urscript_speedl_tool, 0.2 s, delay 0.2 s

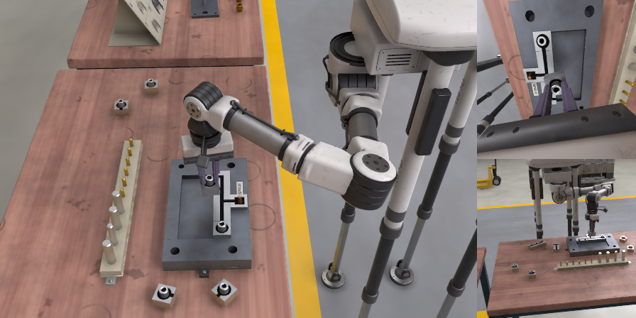R -76 909 872, 0 100 0, -98 0 -19, 19. Base. Camera 1895, -1 70 72, 100 1 0

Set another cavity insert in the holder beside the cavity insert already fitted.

speedl(in_tool([0.112, 0.025, 0.081, 0.02, -0.01, 0.22]), a=5)
rq_move(255)
set_base([0.000, 0.000, 0.00])
